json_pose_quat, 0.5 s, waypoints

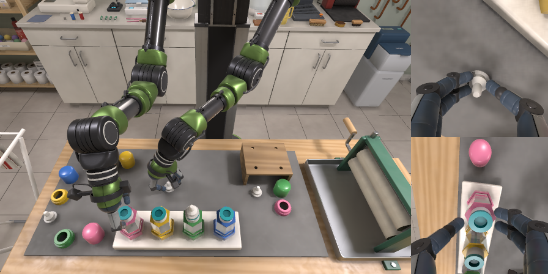R 739 -290 154, 0 0 -100, -98 -21 0, 45, tips 0 -32 146, 12 30 146, -12 31 147. L 593 -199 32, -3 4 -100, 51 -86 -5, 18, tips 0 18 145, 12 -18 146, -12 -18 146. Base. Camera 988 -83 734, -66 1 -75, 0 100 2
{"right": {"position": [0.739, -0.290, 0.154], "rotation": [0.001, -0.779, 0.627, 0.002], "gripper": 0.045, "thumb": [0.000, -0.032, 0.146], "index": [0.012, 0.030, 0.146], "middle": [-0.012, 0.031, 0.147]}, "left": {"position": [0.593, -0.199, 0.032], "rotation": [0.024, -0.963, -0.267, 0.007], "gripper": 0.018, "thumb": [0.000, 0.018, 0.145], "index": [0.012, -0.018, 0.146], "middle": [-0.012, -0.018, 0.146]}, "base": [0.000, 0.000, 0.000]}

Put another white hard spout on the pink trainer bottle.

{"right": {"position": [0.731, -0.352, 0.153], "rotation": [-0.021, -0.765, 0.644, -0.009], "gripper": 0.038, "thumb": [0.000, -0.027, 0.145], "index": [0.012, 0.027, 0.146], "middle": [-0.012, 0.028, 0.147]}, "left": {"position": [0.625, -0.157, 0.087], "rotation": [0.026, -0.981, -0.191, 0.006], "gripper": 0.004, "thumb": [0.000, 0.008, 0.141], "index": [0.012, -0.011, 0.144], "middle": [-0.012, -0.010, 0.144]}}
